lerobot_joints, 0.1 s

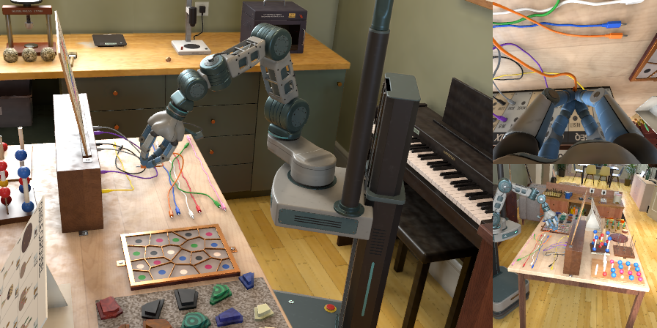R joints 48 -100 15 101 17 37 -29, 535 203 138, 45 18 -88, 30 89 34, 2, tips 0 -12 160, 12 0 160, 0 9 158, -9 0 158. Torso joints 553. Base. Camera 37 1670 925, 12 -88 -45, -98 -17 7
{"j1.pos": 47.8, "j2.pos": -99.6, "j3.pos": 15.0, "j4.pos": 101.0, "j5.pos": 17.3, "j6.pos": 37.2, "j7.pos": -29.4, "grip.pos": 1, "thumb_x.pos": 0.0, "thumb_y.pos": -11.7, "thumb_z.pos": 159.5, "index_x.pos": 11.9, "index_y.pos": 0.0, "index_z.pos": 159.7, "middle_x.pos": 0.0, "middle_y.pos": 9.1, "middle_z.pos": 158.5, "ring_x.pos": -9.3, "ring_y.pos": 0.0, "ring_z.pos": 158.3, "t1.pos": 553.0, "forward.pos": 0.0, "left.pos": 0.0, "turn_left.pos": 0.0}

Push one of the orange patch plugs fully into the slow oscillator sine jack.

{"j1.pos": 41.3, "j2.pos": -97.6, "j3.pos": 20.3, "j4.pos": 96.9, "j5.pos": 18.2, "j6.pos": 36.2, "j7.pos": -27.5, "grip.pos": 0, "thumb_x.pos": 0.0, "thumb_y.pos": 4.5, "thumb_z.pos": 150.6, "index_x.pos": -11.1, "index_y.pos": 0.0, "index_z.pos": 145.7, "middle_x.pos": 0.0, "middle_y.pos": -10.4, "middle_z.pos": 146.7, "ring_x.pos": 10.2, "ring_y.pos": 0.0, "ring_z.pos": 146.5, "t1.pos": 553.0, "forward.pos": 0.0, "left.pos": 0.0, "turn_left.pos": 0.0}
